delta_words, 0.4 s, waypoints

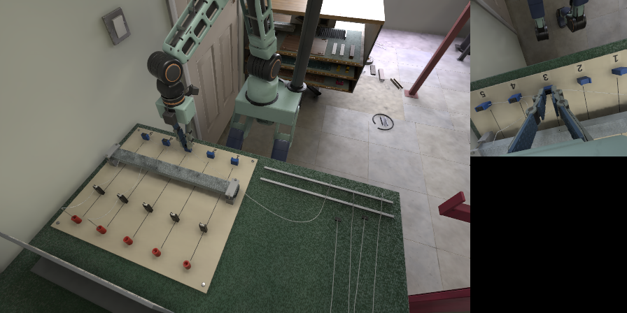R -185 591 538, 0 100 0, 94 0 -35, 15. Base. Camera 644, -2 78 62, 100 2 0

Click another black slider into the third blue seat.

R right 0 open 15 B500500500
